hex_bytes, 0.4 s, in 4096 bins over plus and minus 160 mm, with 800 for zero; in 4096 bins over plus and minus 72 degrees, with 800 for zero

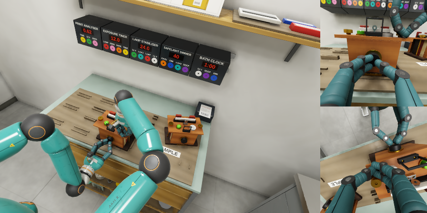R -87 677 505, 0 100 1, -82 -1 58, 0, tips 0 -3 144, 12 3 145, -12 5 146. L -175 750 490, 33 0 94, 94 0 -33, 3, tips 0 11 146, 12 -9 147, -12 -9 147. Base. Camera 823, 9 68 73, 99 -13 0

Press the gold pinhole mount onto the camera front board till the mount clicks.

800800800800800800FFF8008008008008008008008008007FB7F374C800800800F728007E47EC8008047F0800800800800800800
